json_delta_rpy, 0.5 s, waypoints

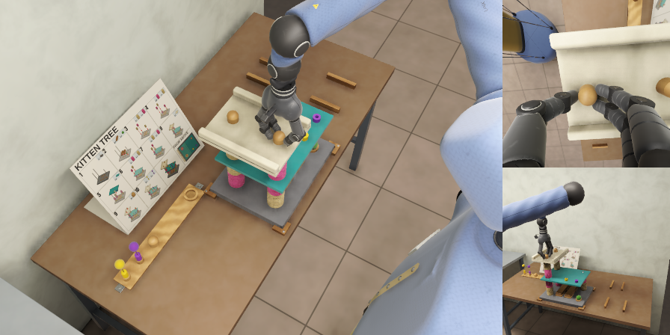R 628 -230 380, 0 0 -100, 100 2 0, 25, tips 0 -24 176, 15 24 178, -15 22 177. Base. Camera 112 474 1501, 37 -42 -83, -76 -65 -1

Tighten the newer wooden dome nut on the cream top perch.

{"arm": {"position": {"x": 0.0, "y": 0.4, "z": 0.1}, "rotation": {"roll": 0.1, "pitch": 0.0, "yaw": -2.9}, "grip": 0.25, "thumb": {"thumb_x": 0.0, "thumb_y": -5.9, "thumb_z": 0.0}, "index": {"index_x": 0.0, "index_y": 4.0, "index_z": 0.0}, "middle": {"middle_x": 0.0, "middle_y": 6.8, "middle_z": 1.0}}}
